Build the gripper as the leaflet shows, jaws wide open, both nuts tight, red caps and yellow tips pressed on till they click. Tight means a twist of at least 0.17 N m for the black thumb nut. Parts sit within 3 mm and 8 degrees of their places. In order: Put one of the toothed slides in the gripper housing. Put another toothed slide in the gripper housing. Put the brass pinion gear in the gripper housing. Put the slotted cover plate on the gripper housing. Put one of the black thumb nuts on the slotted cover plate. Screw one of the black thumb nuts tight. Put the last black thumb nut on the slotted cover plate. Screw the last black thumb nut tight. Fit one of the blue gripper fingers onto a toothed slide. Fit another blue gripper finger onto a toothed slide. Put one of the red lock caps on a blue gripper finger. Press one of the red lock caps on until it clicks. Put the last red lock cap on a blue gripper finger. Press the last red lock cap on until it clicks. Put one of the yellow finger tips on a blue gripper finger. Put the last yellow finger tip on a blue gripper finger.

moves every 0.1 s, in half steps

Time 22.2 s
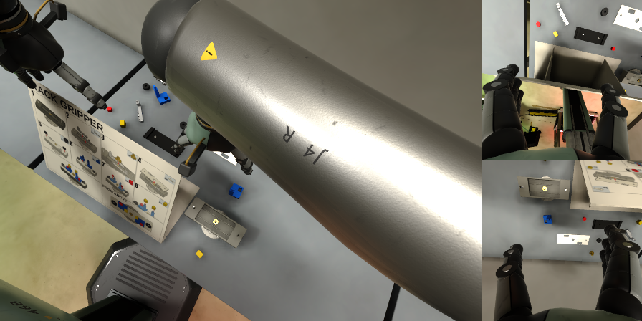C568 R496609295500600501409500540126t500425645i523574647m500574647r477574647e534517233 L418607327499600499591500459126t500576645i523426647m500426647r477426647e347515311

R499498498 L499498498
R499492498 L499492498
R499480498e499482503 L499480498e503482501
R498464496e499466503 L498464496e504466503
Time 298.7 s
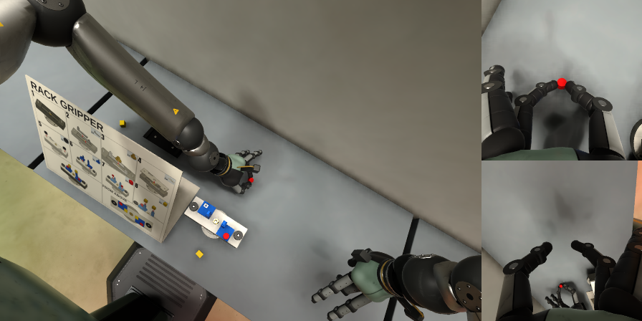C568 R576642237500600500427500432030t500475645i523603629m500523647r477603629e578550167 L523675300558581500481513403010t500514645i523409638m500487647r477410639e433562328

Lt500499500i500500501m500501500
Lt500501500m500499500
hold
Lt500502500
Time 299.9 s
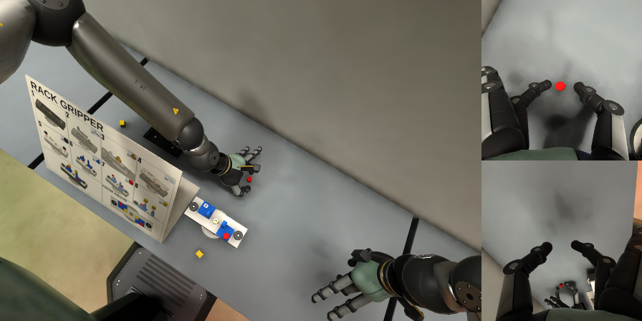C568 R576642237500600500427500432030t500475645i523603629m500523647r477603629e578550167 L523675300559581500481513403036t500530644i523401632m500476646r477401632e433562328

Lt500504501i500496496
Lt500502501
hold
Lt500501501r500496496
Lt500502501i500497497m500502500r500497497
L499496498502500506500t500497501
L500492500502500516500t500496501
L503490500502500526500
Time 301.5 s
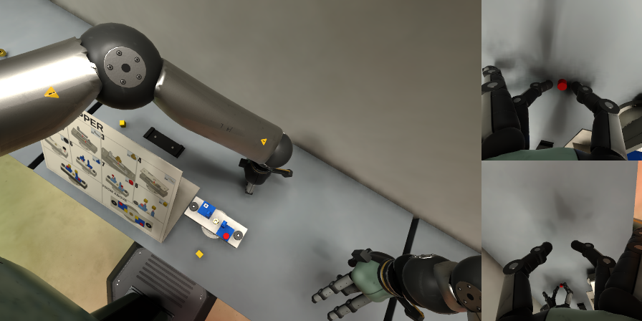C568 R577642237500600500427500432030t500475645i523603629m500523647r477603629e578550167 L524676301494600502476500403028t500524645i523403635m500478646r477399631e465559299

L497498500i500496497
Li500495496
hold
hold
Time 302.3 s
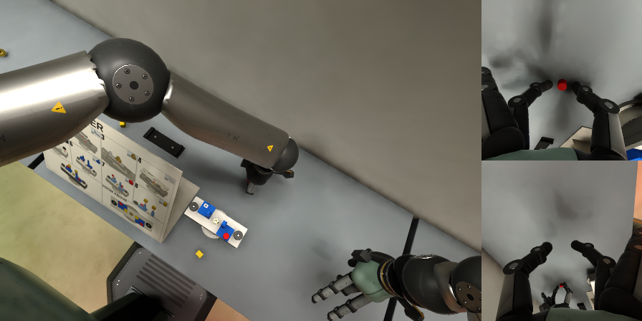C568 R576642237500600500427500432030t500475645i523603629m500523647r477603629e578550167 L524676301492600502476500403028t500524645i523397629m500478647r477399631e467560297

L496500498t500495500m500505500
L496500498t500495500m500505500
Lt500495500m500505500
Lt500495500m500505500
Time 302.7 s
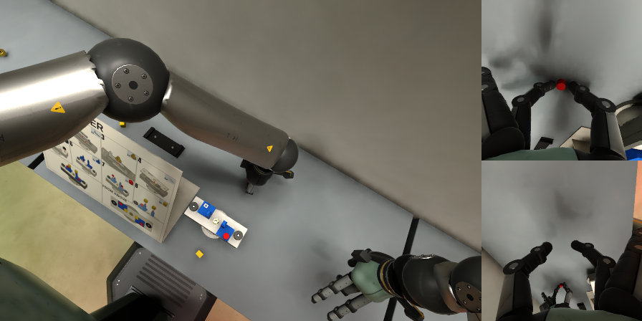C568 R576642237500600500427500432030t500475645i523603629m500523647r477603629e578550167 L524676300492600502476500403017t500519645i523397629m500484647r477400631e467560297

Lt500495500m500505500
Lt500495500m500505500
Lt500499500m500501500
L497500500t500496498i500502501m500506497r500499499
Lt500492496i500505504m500513494r500502501
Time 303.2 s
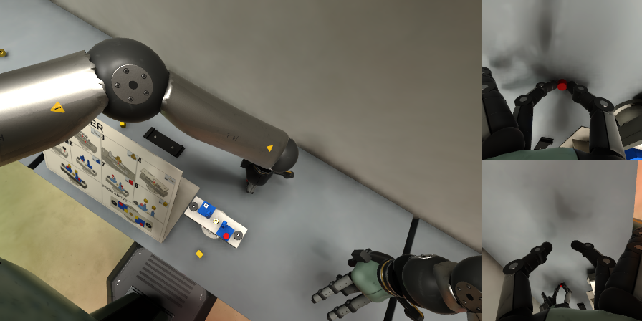C568 R576642237500600500427500432030t500475645i523603629m500523647r477603629e578550167 L524676300492600502476500403013t500517645i523397629m500486647r477400631e467560297

Lt500489496i500506505m500516493r500505504
Lt500490496i500506505r500506505
L496494498t500495498i500506505m500507497r500505504
L493474498499502498500t500496499i500507505m500506498
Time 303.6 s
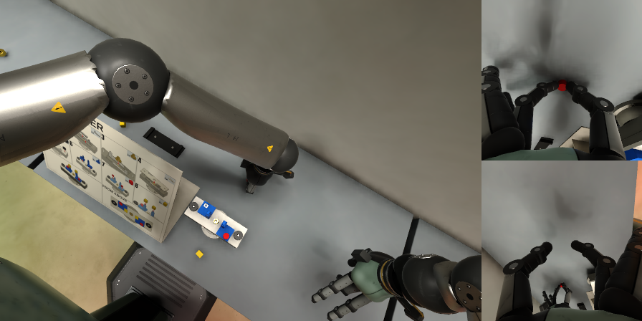C568 R576642237500600500427500432030t500475645i523603629m500523647r477603629e578550167 L524675300492600502476500403010t500516644i523405635m500488646r477408638e467560297

L486452498499506498500i500507504r500501501
L465438489500518500500i500506504
L443436477500534500500i500506503r500499499e469430535
L429436470500544500500t500495498i500505503e458428541
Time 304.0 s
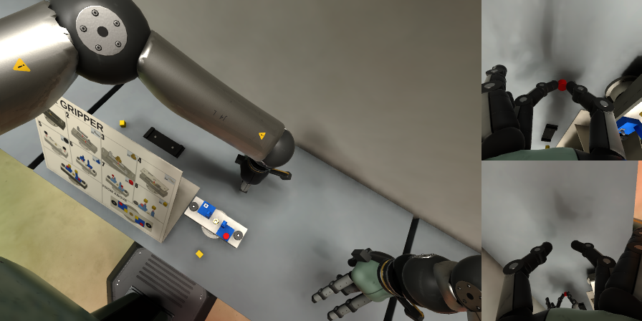C568 R576642237500600500427500432030t500475645i523603629m500523647r477603629e578550167 L519666298493600503466500406011t500516645i523412640m500487646r477409639e461547304

L422440468500546500500t500494498i500505503m500509497r500499499e460426530
L424448464500544500500t500493497i500505503m500511496r500499499e469420508
L430458459500538503500t500492497i500505502m500512495r500499499e481420487
L441470457500528503500t500491496m500513494e490442483
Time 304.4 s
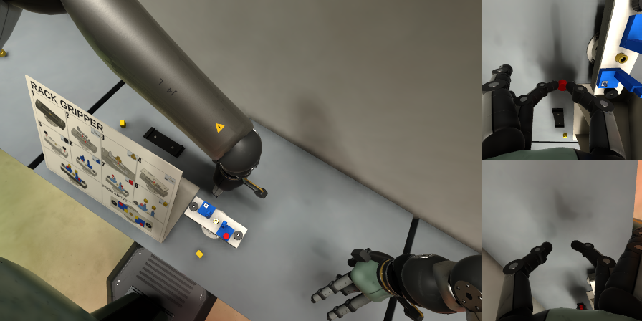C568 R576642237500600500427500432030t500475645i523603629m500523647r477603629e578550167 L504654291495600506437502423010t500516645i523418643m500488646r477413641e453529306

L450480452500520503500t500490496i500503501m500515494r500497498e493468490
L458492454498512501500t500492497m500512495r500497498e498488497
L465498459498508501500t500495498m500507497
L470498462498506501500t500496499i500498499m500506498r500496497
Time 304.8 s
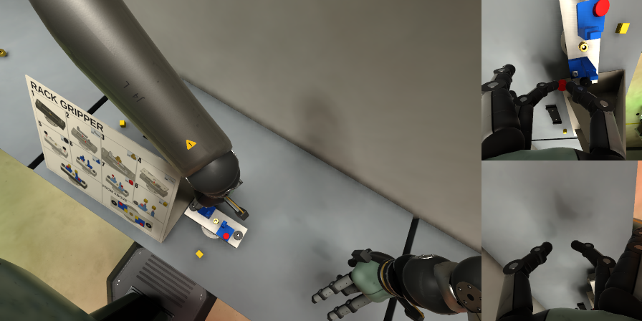C568 R576642237500600500427500432030t500475645i523603629m500523647r477603629e578550168 L494650281495600507427501432010t500516644i523422645m500488646r477414642e452524305

L474498467498504501500i500496499r500495496
L483498480i500496498r500494496
Li500497498
hold
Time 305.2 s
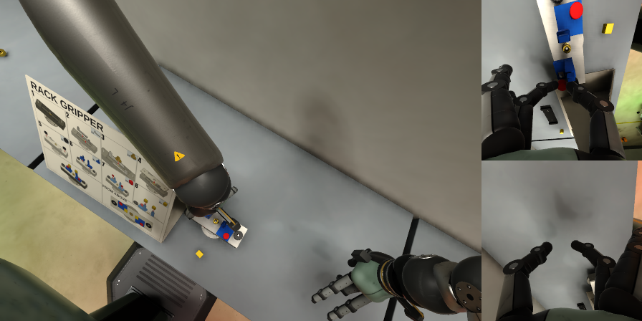C568 R576642237500600500427500432030t500475645i523603629m500523647r477603629e578550168 L490650276494600506425500434011t500516645i523418643m500487646r477413641e453524304

hold
L500508497
L501516494
L499516496503500500500
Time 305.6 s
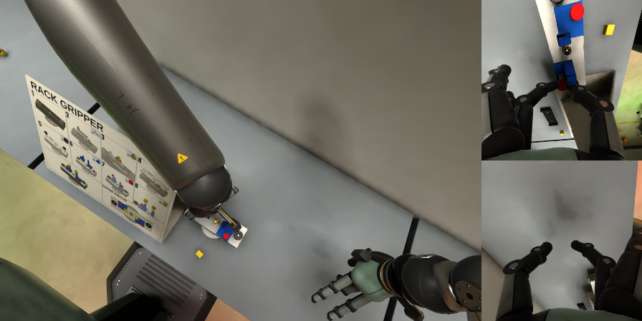C568 R576642237500600500427500432030t500475645i523603629m500523647r477603629e578550168 L490652276494600506425500434011t500516645i523417642m500487646r477411640e454525304

L499510498
L497504500
hold
hold
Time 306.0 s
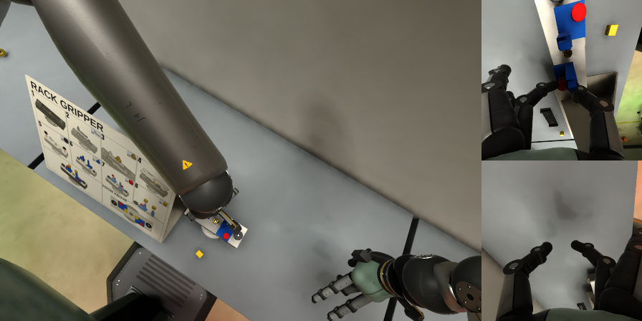C568 R576642237500600500427500432030t500475645i523603629m500523647r477603629e578550168 L491654276494600507425500434011t500516645i523417642m500487646r477411640e455526303

hold
hold
hold
L497500500499500498500
L497502502
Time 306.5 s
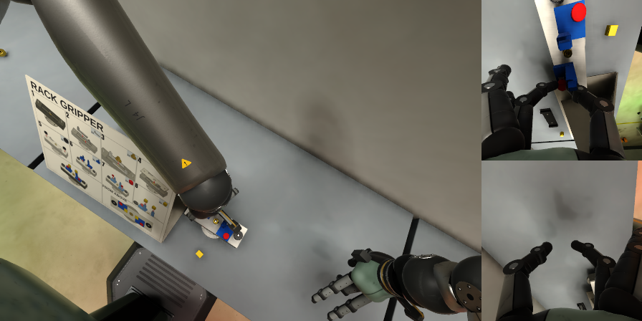C568 R576642237500600500427500432030t500475645i523603629m500523647r477603629e578550168 L491654276494600507425500434011t500516645i523417642m500487646r477411640e455526304

L496504501
hold
L497502500
L497502500
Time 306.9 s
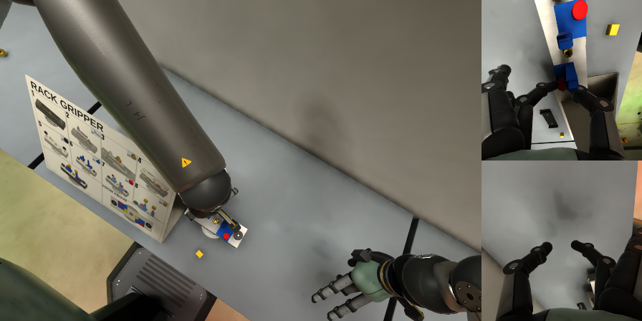C568 R576642237500600500427500432030t500475645i523603629m500523647r477603629e578550168 L490654276494600507425500434011t500516645i523417642m500487646r477411640e455527304

L497502500
L497502500
L497502500
L497502500
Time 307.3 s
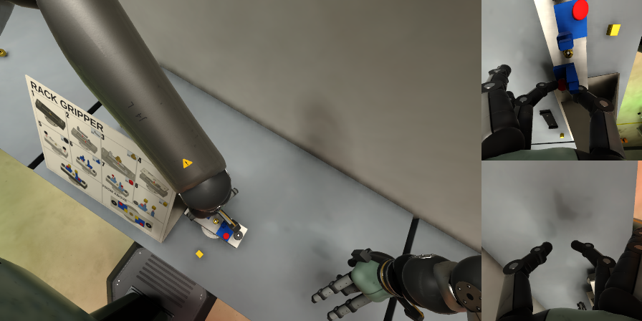C568 R576642237500600500427500432030t500475645i523603629m500523647r477603629e578550168 L490655276495600507425500434011t500516645i523417642m500487646r477411640e455528304

L497502500
L497502500
hold
L497500500
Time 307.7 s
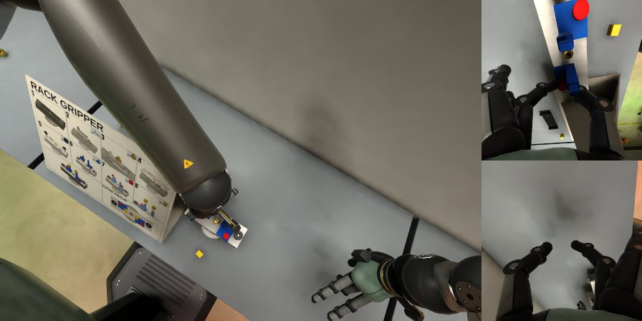C568 R576642237500600500427500432030t500475645i523603629m500523647r477603629e578550168 L491656276495600507425500434011t500516645i523417642m500487646r477411640e455528304

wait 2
Lt500497499i500499500m500505499
Lt500499500m500502500r500499499
Lt500501500i500501500m500500499r500499500
Li500501500m500500499
